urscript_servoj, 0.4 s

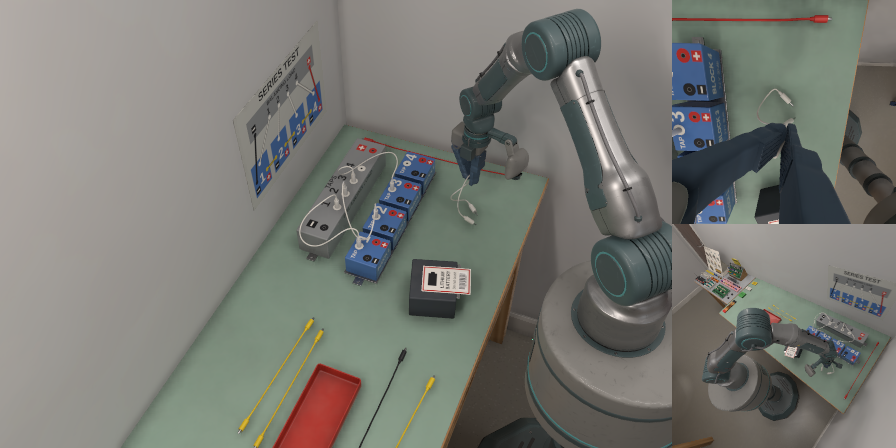R joints 34 46 101 0 33 -118, 490 -314 148, 0 0 -100, -99 12 0, 0. Torso joints 312. Camera -12 893 1447, 41 -52 -75, -83 -56 -7
servoj([0.6001, 0.8006, 1.7714, 0.0060, 0.5687, -2.0569])
rq_move(255)
set_torso([0.312])

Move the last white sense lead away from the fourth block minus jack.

servoj([0.5426, 0.9268, 1.6874, 0.0113, 0.5224, -2.0042])
